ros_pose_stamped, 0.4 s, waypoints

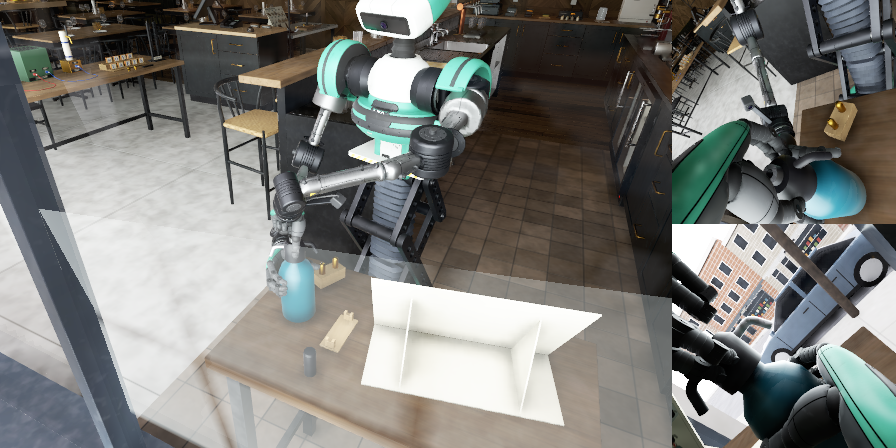R 521 77 127, 11 99 0, 99 -11 0, 89, tips 16 -11 123, 21 93 125, 4 93 126, -13 92 122, -27 93 108. L 520 70 213, 4 -2 -100, 69 72 2, 44, tips 16 -16 124, 24 -75 125, 6 -76 125, -10 -43 56, -22 -41 51. Base. Camera 1124 704 802, -66 -55 -52, -65 76 2
right_pose: {position: {x: 0.5210, y: 0.0767, z: 0.1272}, orientation: {x: -0.526, y: -0.475, z: -0.526, w: 0.471}}
right_gripper: {position: 0.0890}
right_thumb: {thumb_x: 0.0162, thumb_y: -0.0114, thumb_z: 0.1234}
right_index: {index_x: 0.0208, index_y: 0.0926, index_z: 0.1253}
right_middle: {middle_x: 0.0041, middle_y: 0.0926, middle_z: 0.1255}
right_ring: {ring_x: -0.0128, ring_y: 0.0918, ring_z: 0.1219}
right_little: {little_x: -0.0272, little_y: 0.0929, little_z: 0.1077}
left_pose: {position: {x: 0.5201, y: 0.0699, z: 0.2133}, orientation: {x: 0.374, y: 0.927, z: 0.000, w: 0.021}}
left_gripper: {position: 0.0438}
left_thumb: {thumb_x: 0.0159, thumb_y: -0.0165, thumb_z: 0.1242}
left_index: {index_x: 0.0238, index_y: -0.0750, index_z: 0.1249}
left_middle: {middle_x: 0.0062, middle_y: -0.0756, middle_z: 0.1249}
left_ring: {ring_x: -0.0104, ring_y: -0.0426, ring_z: 0.0559}
left_little: {little_x: -0.0218, little_y: -0.0414, little_z: 0.0510}
base: {forward: 0.0000, left: 0.0000, turn_left: 0.000}

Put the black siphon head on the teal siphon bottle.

right_pose: {position: {x: 0.5199, y: 0.0775, z: 0.1258}, orientation: {x: -0.526, y: -0.474, z: -0.524, w: 0.474}}
right_gripper: {position: 0.0742}
right_thumb: {thumb_x: 0.0150, thumb_y: 0.0000, thumb_z: 0.1264}
right_index: {index_x: 0.0207, index_y: 0.0847, index_z: 0.1267}
right_middle: {middle_x: 0.0041, middle_y: 0.0904, middle_z: 0.1255}
right_ring: {ring_x: -0.0128, ring_y: 0.0882, ring_z: 0.1220}
right_little: {little_x: -0.0274, little_y: 0.0912, little_z: 0.1084}
left_pose: {position: {x: 0.5196, y: 0.0707, z: 0.2139}, orientation: {x: 0.426, y: 0.904, z: 0.003, w: 0.017}}
left_gripper: {position: 0.0290}
left_thumb: {thumb_x: 0.0140, thumb_y: -0.0393, thumb_z: 0.1192}
left_index: {index_x: 0.0229, index_y: -0.0641, index_z: 0.1231}
left_middle: {middle_x: 0.0065, middle_y: -0.0653, middle_z: 0.1220}
left_ring: {ring_x: -0.0106, ring_y: -0.0429, ring_z: 0.0557}
left_little: {little_x: -0.0213, little_y: -0.0413, little_z: 0.0510}
base: {forward: 0.0000, left: 0.0001, turn_left: 0.000}
